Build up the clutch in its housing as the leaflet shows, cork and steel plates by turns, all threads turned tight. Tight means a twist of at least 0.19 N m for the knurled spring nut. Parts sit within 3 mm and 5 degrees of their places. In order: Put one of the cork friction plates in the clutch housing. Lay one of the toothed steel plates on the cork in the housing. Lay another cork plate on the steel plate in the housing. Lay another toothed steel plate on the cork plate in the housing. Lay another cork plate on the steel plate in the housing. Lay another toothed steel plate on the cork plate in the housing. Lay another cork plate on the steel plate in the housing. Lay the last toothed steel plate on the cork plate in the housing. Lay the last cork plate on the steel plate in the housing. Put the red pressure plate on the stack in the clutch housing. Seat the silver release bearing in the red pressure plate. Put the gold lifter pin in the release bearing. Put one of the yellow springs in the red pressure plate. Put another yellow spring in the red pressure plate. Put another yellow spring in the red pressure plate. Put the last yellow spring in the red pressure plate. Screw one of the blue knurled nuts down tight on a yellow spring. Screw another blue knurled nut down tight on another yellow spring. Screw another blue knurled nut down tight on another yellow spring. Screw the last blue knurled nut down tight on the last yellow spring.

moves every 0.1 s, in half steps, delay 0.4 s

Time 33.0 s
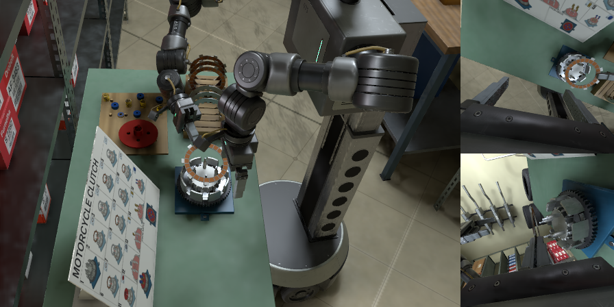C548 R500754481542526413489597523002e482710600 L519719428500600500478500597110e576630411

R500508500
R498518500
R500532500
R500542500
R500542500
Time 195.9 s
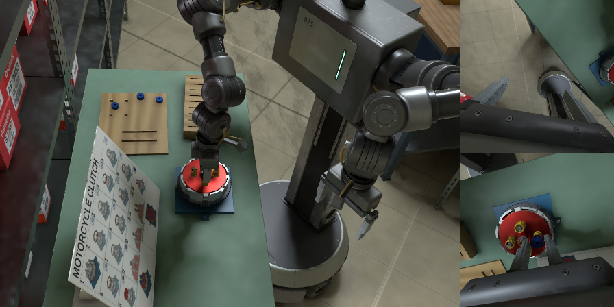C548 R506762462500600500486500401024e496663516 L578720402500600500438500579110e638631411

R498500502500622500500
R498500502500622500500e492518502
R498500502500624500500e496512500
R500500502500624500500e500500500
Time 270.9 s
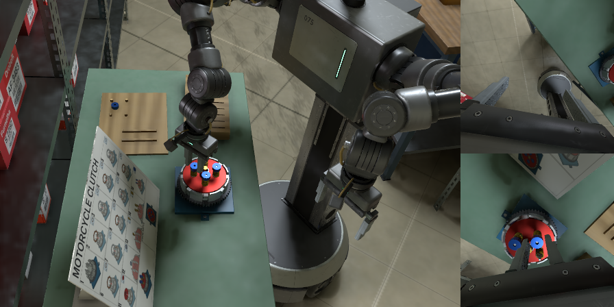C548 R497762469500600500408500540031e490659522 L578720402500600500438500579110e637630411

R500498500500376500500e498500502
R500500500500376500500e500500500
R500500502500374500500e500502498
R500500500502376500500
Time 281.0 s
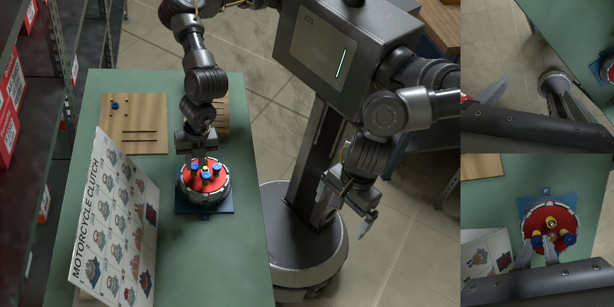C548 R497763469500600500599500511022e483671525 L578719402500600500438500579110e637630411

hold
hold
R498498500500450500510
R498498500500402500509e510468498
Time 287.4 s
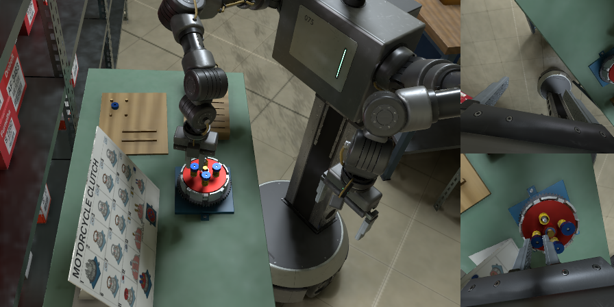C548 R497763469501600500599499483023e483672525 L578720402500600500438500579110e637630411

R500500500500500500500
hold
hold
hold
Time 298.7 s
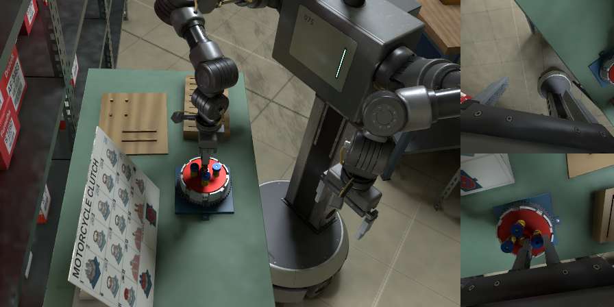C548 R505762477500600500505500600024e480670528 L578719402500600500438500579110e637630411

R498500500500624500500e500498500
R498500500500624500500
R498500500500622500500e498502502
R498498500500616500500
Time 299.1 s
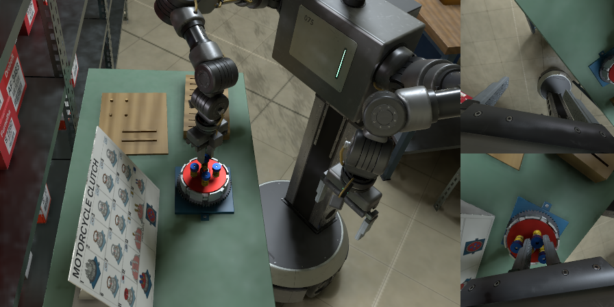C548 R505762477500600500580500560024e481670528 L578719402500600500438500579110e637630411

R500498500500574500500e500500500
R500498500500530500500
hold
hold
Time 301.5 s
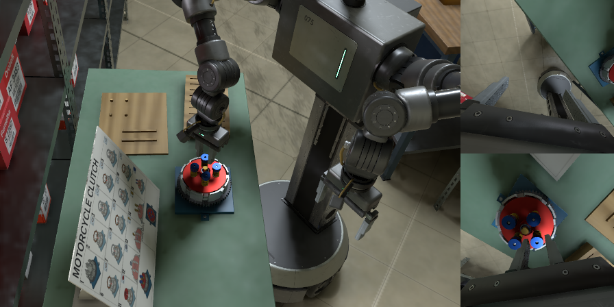C548 R505762477500600500408500539031e489655525 L578720402500600500438500579110e637630411

R500500500500376500500
R500500502500376498500e496504502
R500498500500376500500
R500500500500378500500e498502502
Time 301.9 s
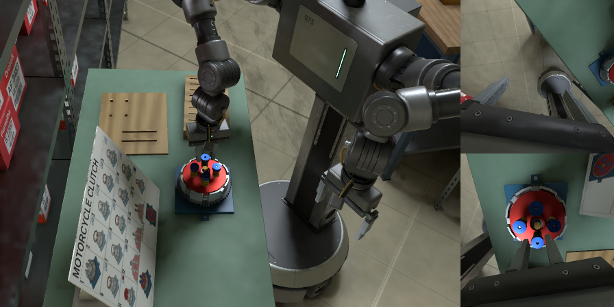C548 R505762477500600500407500464031e489655525 L578719402500600500438500579110e637630411

R500500500500376500500
R500500500500384500500
R500498502500426500500
R500500502500470500500
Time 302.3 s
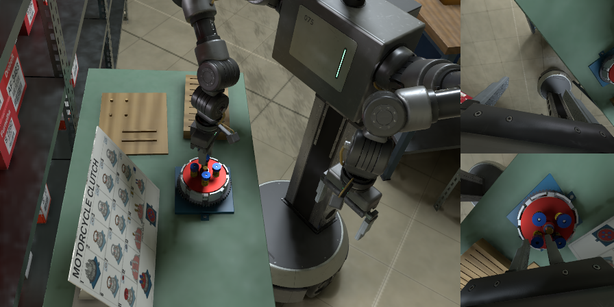C548 R504762477500600500480500402031e490654525 L578719402500600500438500579110e637630411

hold
R500500500
hold
R500500500500528500480
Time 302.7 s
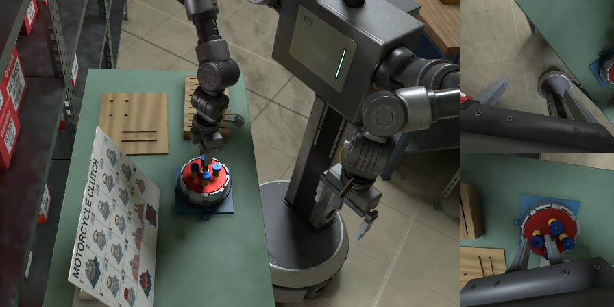C548 R504762477500600500542500409031e491652525 L578719402500600500438500579110e637630411

R500500500500574500500
R500500500500608500500
R498500500500622500500
R500500500500624500500
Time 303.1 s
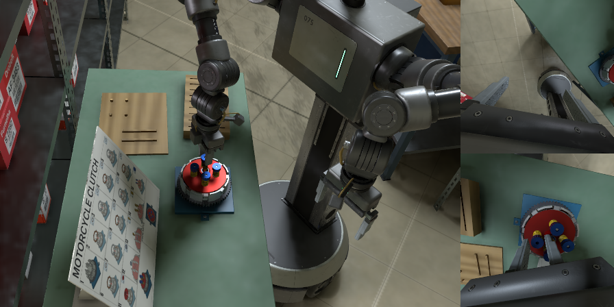C548 R505762477500600500543500410031e491653525 L578719402500600500438500579110e637630411

R500500500500624500500
R500500500500622500500e484522506
R500500500500624500500
R500500500500622500500
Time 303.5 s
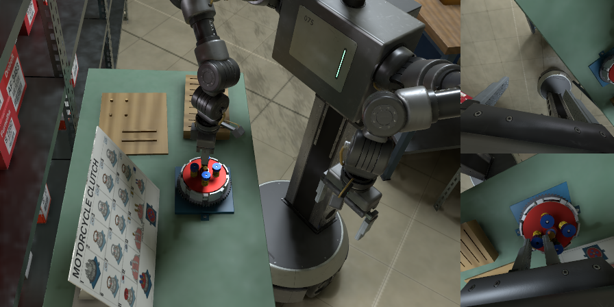C548 R505762477500600500480500402023e488657526 L578720402500600500438500579110e637630411

R500500500500624500500
R500500500500624500500
R500500500500624500500e490522504
R500498500500622500500
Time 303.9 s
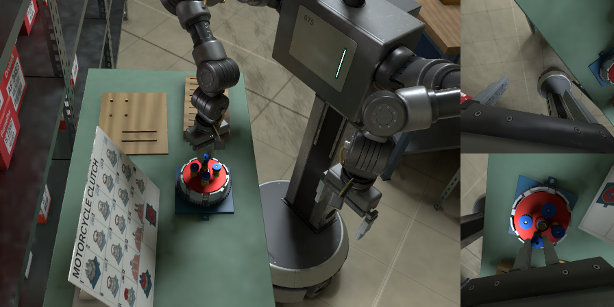C548 R505762477500600500407500463022e483663527 L578719402500600500438500579110e637630411

R500498500500622500500e494516502
R500498500500624500500e498502502
R500498500500624500500
R500498500500622500500e500494502
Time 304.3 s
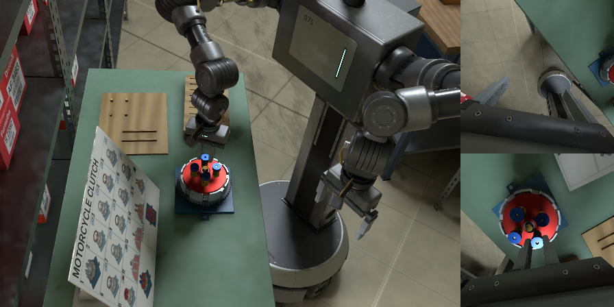C548 R505762477500600500408500539022e481667528 L578720402500600500438500579110e637630411

R500498500500622500500
R500498500500622500500e502492500
R500498500500624500500
R500498500500624500500e502498498
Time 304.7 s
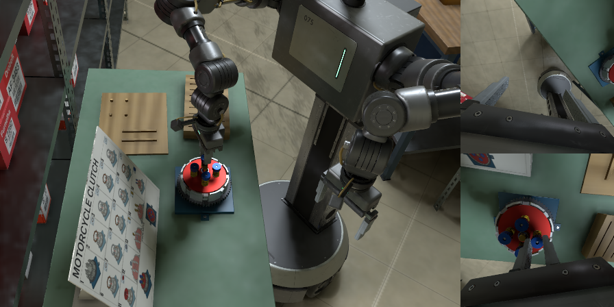C548 R505762477500600500471500596022e480670528 L578720402500600500438500579110e637630411

R500498500500624500500e502498498
R500498500500624500500e504492498
R500498500500624500500e502494500
R500498500500624500500
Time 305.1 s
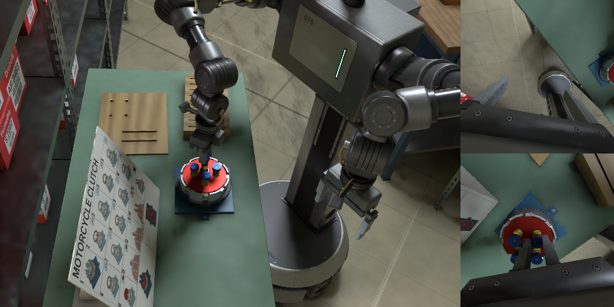C548 R505763477500600500555500584022e480670529 L578719402500600500438500579110e637630411

R500498500500622500500
R500498500500596500500
R500498500500550500500
hold
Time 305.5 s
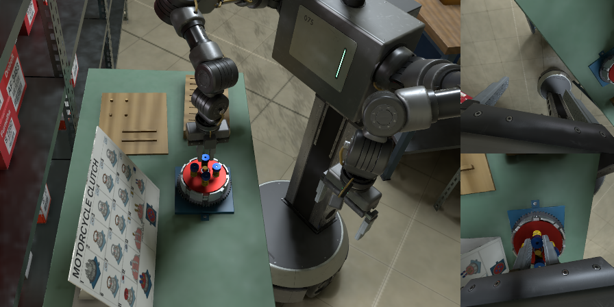C548 R505763477500600500600500499022e480670529 L578720402500600500438500579110e637630411

hold
hold
hold
R500498500500452500510e506480498
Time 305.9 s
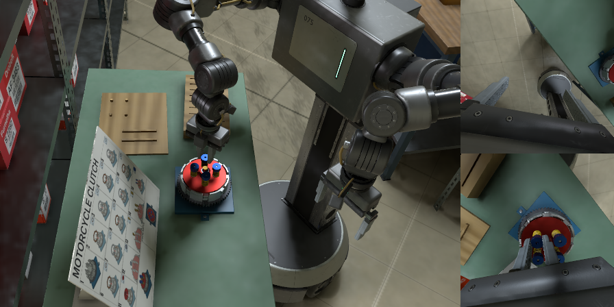C548 R505763477500600500585500448022e479673529 L578719402500600500438500579110e637630411

R500498500500402500509
R500498500500378500500
R500498500500376500500
R500500502502376500500e512474494
R500500502500376500500
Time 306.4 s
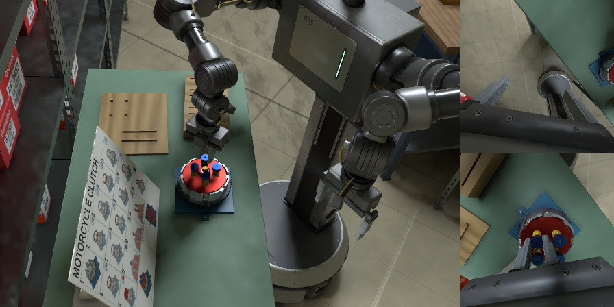C548 R505763477500600500590500457022e480672529 L578719402500600500438500579110e637630411

R500500502500378500500e514472494
R500500500500376500500
R500500500500376500500e518468494
R500500500500376500500
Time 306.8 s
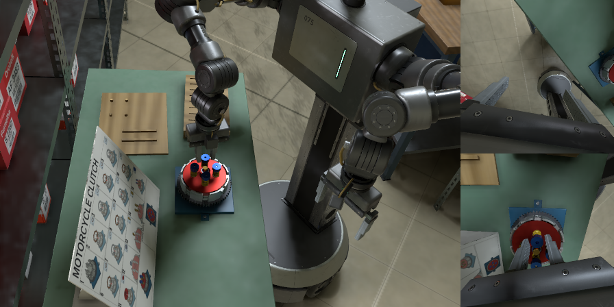C548 R505762477500600500591500542031e482667528 L578720402500600500438500579110e637630411

R500500500500376500500
R500498500500376500500
R500498502500376500500e520470494
R500500502500376500500e514478496
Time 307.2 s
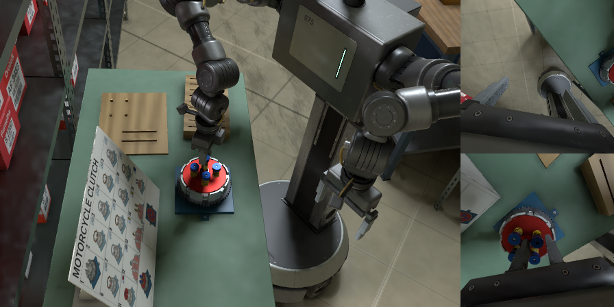C548 R505762477500600500525500597031e485661527 L578720402500600500438500579110e637630411

R500500500500378500500
R500500500500376500500e496502502
R500500500500376500500
R500500500500378498500e494506504
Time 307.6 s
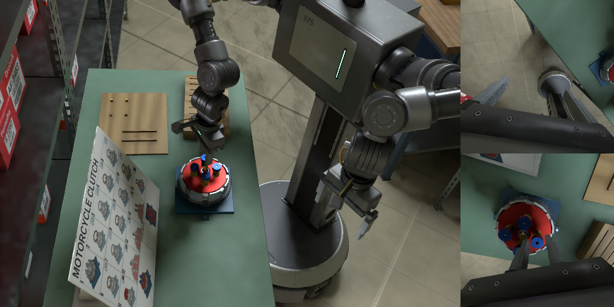C548 R505762477500600500441500580031e489656525 L578719402500600500438500579110e637630411

R500500500500378500500
R500500502500378500500e498502502
R500498500500376500500e496502502
R500500500500374500500e496502502
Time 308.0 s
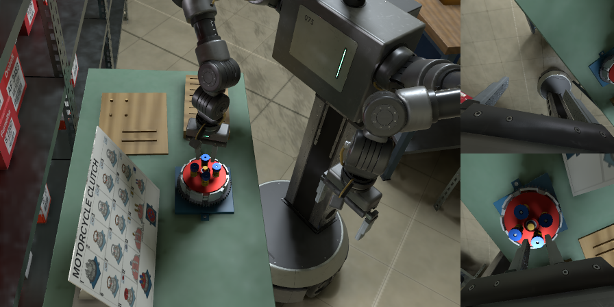C548 R505762477500600500400500505031e489654525 L578719402500600500438500579110e637630411

R498500500500376500500e500498500
R500500502500378500500e502498500
R500500500500376500500
R500500500500386500500
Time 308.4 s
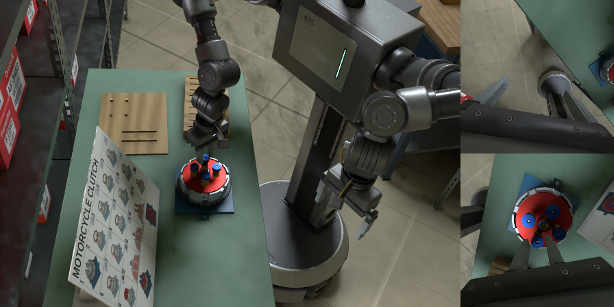C548 R505762477500600500432500426031e489655525 L578719402500600500438500579110e637630411

R500498500500426500500
hold
hold
hold
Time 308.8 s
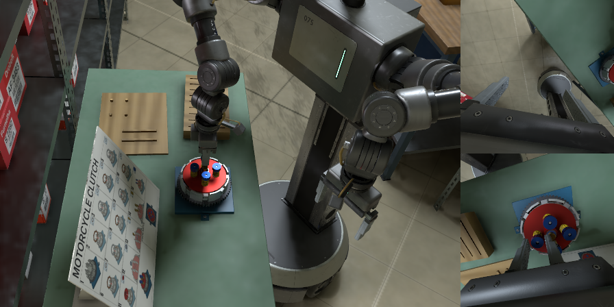C548 R504763477500600500515500401031e490654525 L578720402500600500438500579110e637630411

R500500500500548500480
R502500500500598500500
R502500500500622500500
R500500500500624500500
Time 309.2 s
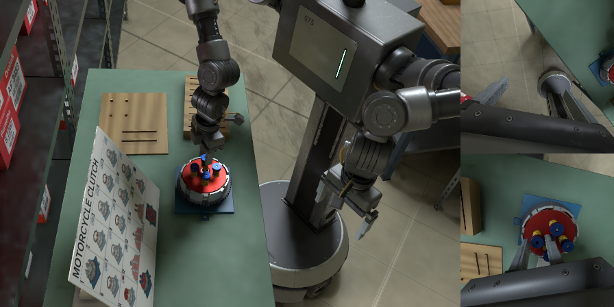C548 R505762477500600500546500411031e492652524 L578719402500600500438500579110e637630411

R500500500500624498500
R500500500500622500500e482526506
R500500500500622500500
R500500500500622500500
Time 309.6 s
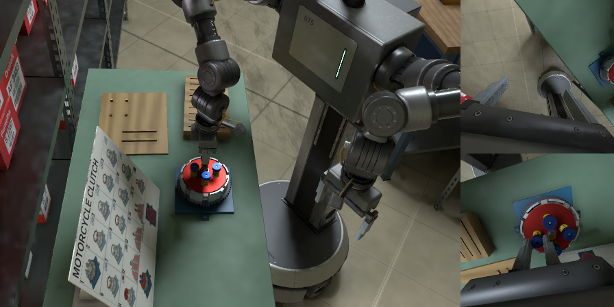C548 R505762477500600500493500400023e489655525 L578720402500600500438500579110e637630411

R500500500500624500500e486524506
R500500500500624500500
R500500500500624500500
R500500500500624500500
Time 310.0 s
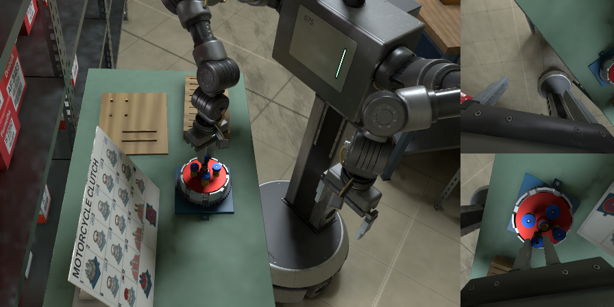C548 R505762477500600500419500442023e485661527 L578719402500600500438500579110e637630411

R500500500500624500500e490524504
R500500500500624500500e496508502
R500500500500624500500e500500500
R500500500500624500500e500500500
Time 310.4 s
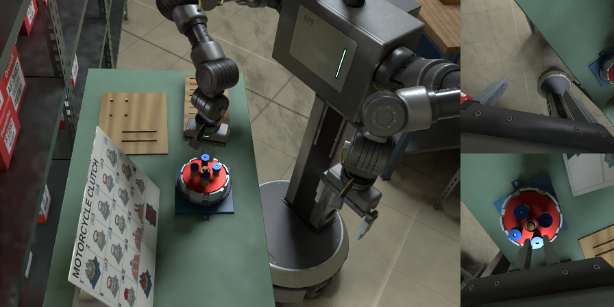C548 R505762477500600500404500526023e482667528 L578720402500600500438500579110e637630411

R500500500500624500500e500500500
R500498500500622500500
R500498500500622500500e502500498
R500498502500624500500e502494500
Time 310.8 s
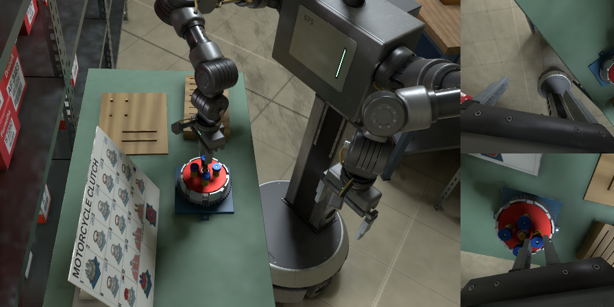C548 R505762477500600500470500595023e481670528 L578719402500600500438500579110e637630411

R500498502500624500500e504492498
R500498502502622500500e500500500
R500498502502624500500e502496498
R500498500500624500500e502500498
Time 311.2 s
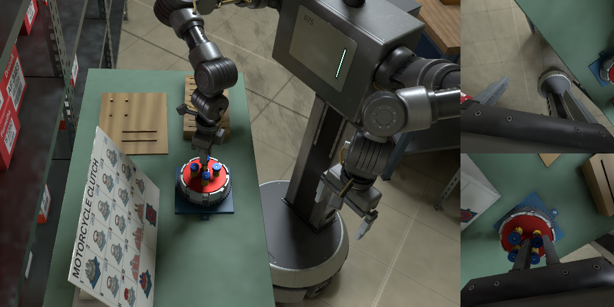C548 R505763477500600500544500590023e480670529 L578720402500600500438500579110e637630411

R500498500500624500500
R500498500500616500500
R500498502500574500500
R500498502500530500500
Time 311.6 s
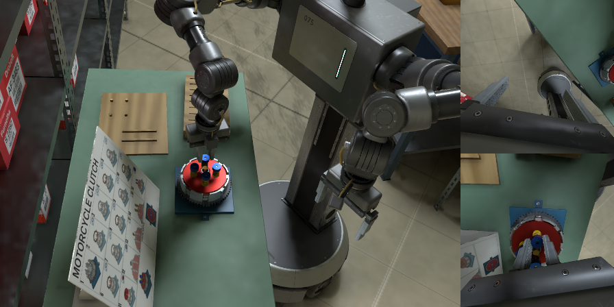C548 R505763477500600500597500523023e481669528 L578720402500600500438500579110e637630411

Re502490500
hold
hold
hold
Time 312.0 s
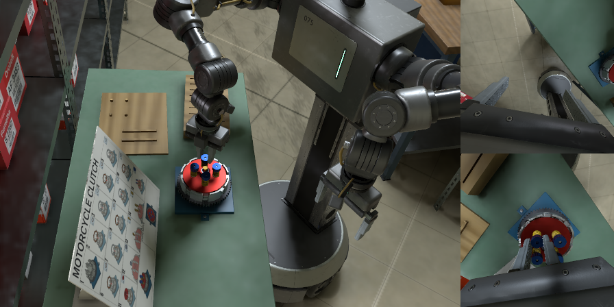C548 R505763477500600500586500449023e479673529 L578720402500600500438500579110e637630411

R500498500500450500510
R500498500500402500508
R500498500500378500500
R500498502500376500500e510474496
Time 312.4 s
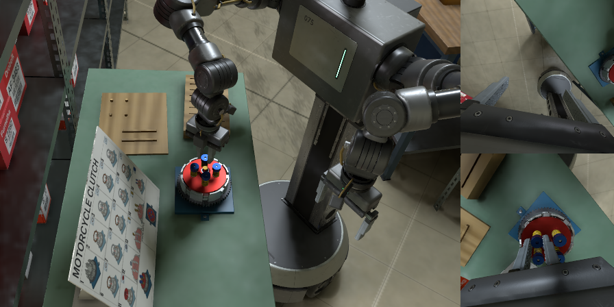C548 R505763477500600500585500448023e480672529 L578720402500600500438500579110e637630411

R500500502500374500500
R500500500500374500500e512472496
R500500500500376500500
R500500500500378500500e516470494
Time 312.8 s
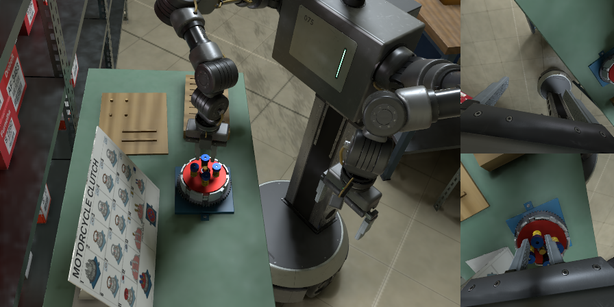C548 R505762477500600500600500500033e481669528 L578719402500600500438500579110e637630411

R500500500500378500500
R500500500500376500500
R500500500500376500500e518472494
R500498502500376500500
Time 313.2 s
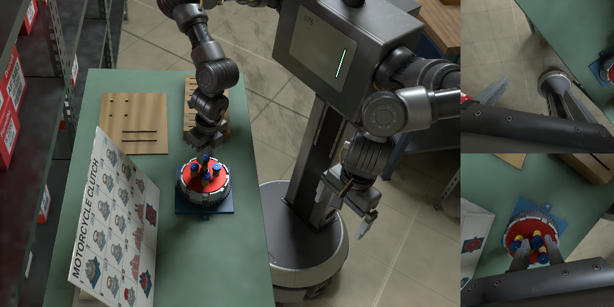C548 R504762477500600500563500578031e483664527 L578720402500600500438500579110e637630411

R500498502500378500500
R502500500500376498500e508486498
R500500500500376498500
R498500500500376500500e498500502
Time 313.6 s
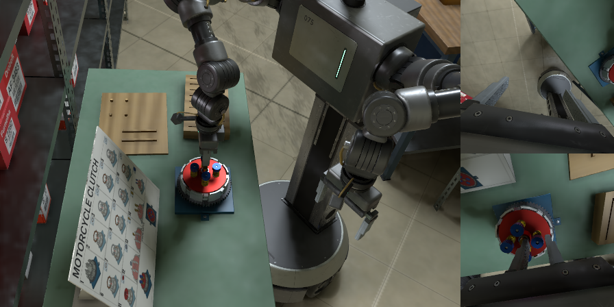C548 R505763477500600500479500598031e487658526 L578720402500600500438500579110e637630411

R498500500498376500500
R500500500500376500500e496502502
R500498500500376500500e500500500
R502500502500378500500e498504500
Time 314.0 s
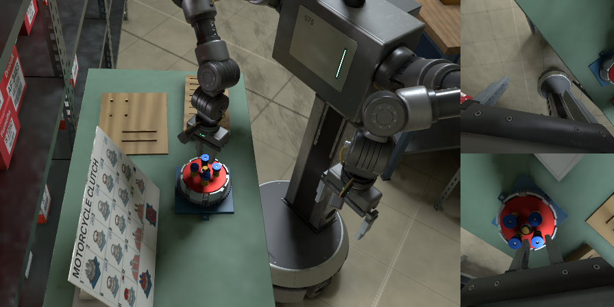C548 R505762477500600501411500546031e490654525 L578719402500600500438500579110e637630411

R500500500500378500500e496504502
R500500500500376500500
R500500500500376498500e500500500
R500498500500376500500
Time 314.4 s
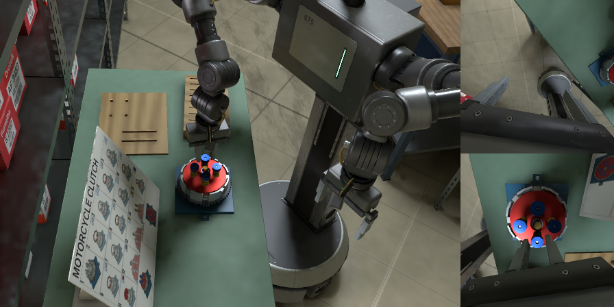C548 R505762477500600500408500460031e489655525 L578719402500600500438500579110e637630411

R500500502500376500500
R500500502500384500500
R500500500500424500500
R500500500500470500500
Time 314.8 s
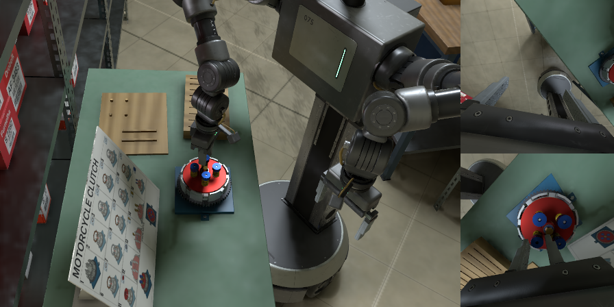C548 R505762477500600500472500404031e489654525 L578719402500600500438500579110e637630411

hold
hold
R500498500500550500480
R500498500500600500500
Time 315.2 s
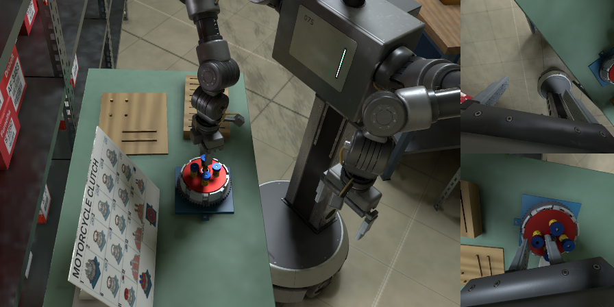C548 R505763477500600500546500411031e492651524 L578719402500600500438500579110e637630411

R500500500500622500500
R500500500500624500500
R500500500500622500500
R500500500500622500500
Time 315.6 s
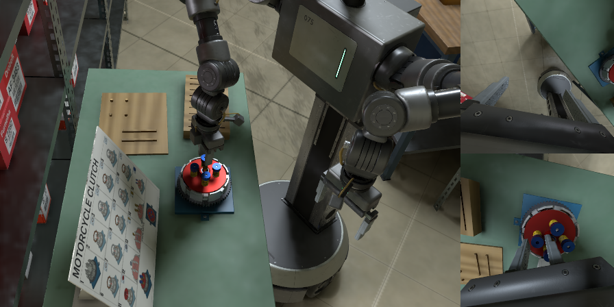C548 R505762477500600500537500407031e492652524 L578719402500600500438500579110e637630411

R500500502500622500500
R500500502500624500500
R500500502500624500500e486524506
R500500502500624500500
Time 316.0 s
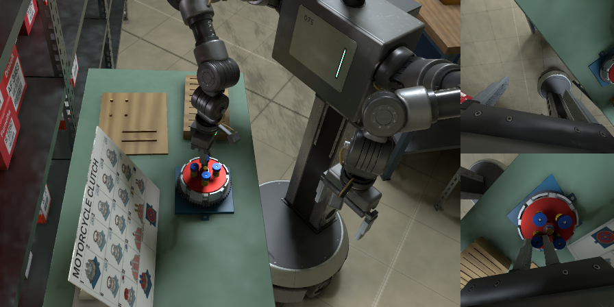C548 R505762477500600500452500412022e487658526 L578720402500600500438500579110e637630411

R500500502500624500500
R500500502500624500500
R500500502500622500500
R500500502500622500500e496516500
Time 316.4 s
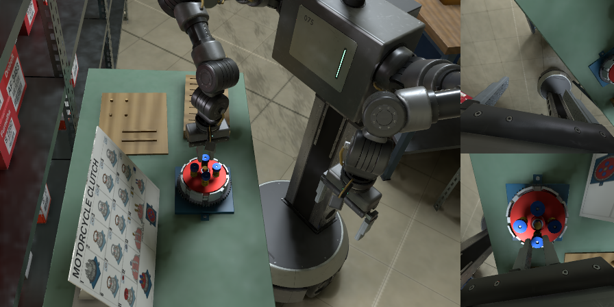C548 R505762477500600500402500481022e483663527 L578720402500600500438500579110e637630411

R500500502500624500500e500500500
R500500502500624500500
R500500500500622500500e502498498
R500500500500622500500e502498498
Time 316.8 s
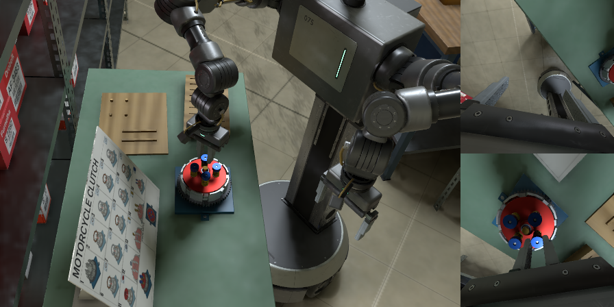C548 R505762477500600500423500564022e481669528 L578720402500600500438500579110e637630411

R500500500500622500500e504490498
R500500500500622500500
R500500500500624500500e502494500
R500500500500624500500
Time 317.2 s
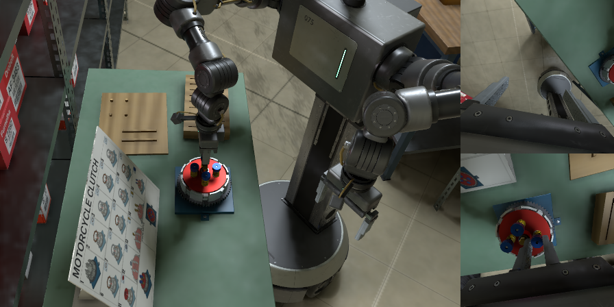C548 R505762477500600500501500600022e480670529 L578720402500600500438500579110e637630411

R500500500500624500500e500498500
R500500500500622500500e500498500
R500498500500624500500
R500498500500616500500e494514504
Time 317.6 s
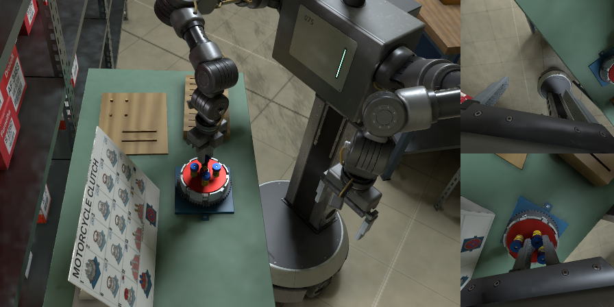C548 R505762477500600500577500563022e481670528 L578720402500600500438500579110e637630411

R500498500500574500500
hold
hold
R500498500500500500500
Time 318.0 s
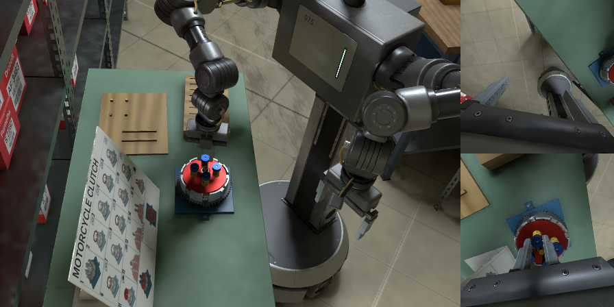C548 R505763477500600500595500470022e480671529 L578720402500600500438500579110e637630411

hold
R500498500500474500510
R500498500500426500509
R500500500500390500500
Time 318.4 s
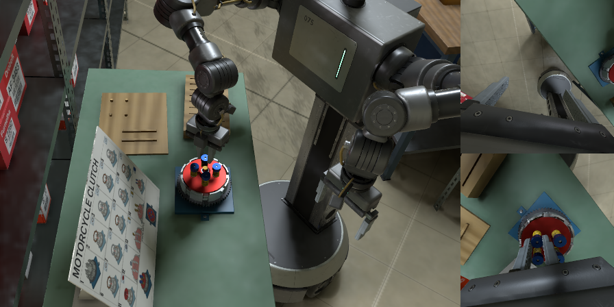C548 R505763477500600500586500450022e480672529 L578719402500600500438500579110e637630411

R500500502500378500500e510472496
R500500502500376500500
R500500500500376500500
R500500500500376500500e514474494
